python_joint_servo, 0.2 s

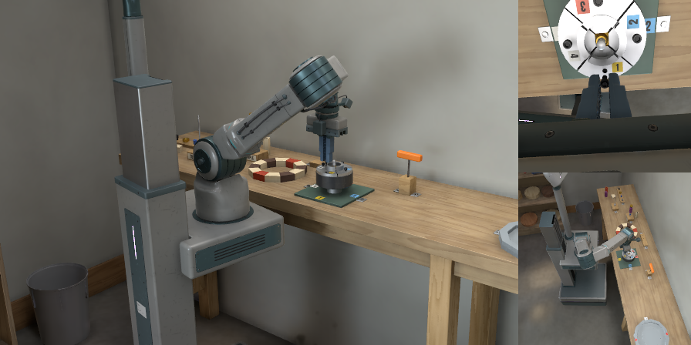R joints 83 55 103 132 126 -76 37, 383 -60 122, -1 1 -100, 19 -98 -1, 9. Torso joints 434. Base. Camera -892 -1448 720, 57 76 -32, 79 -61 -4
arm.servo_j([1.452, 0.956, 1.800, 2.298, 2.195, -1.324, 0.641])
arm.gripper.move(0.009)
torso.move(0.434)
base.move(0.000, 0.000, 0.000)

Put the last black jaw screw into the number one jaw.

arm.servo_j([1.447, 0.960, 1.783, 2.310, 2.180, -1.305, 0.649])
arm.gripper.move(0.000)
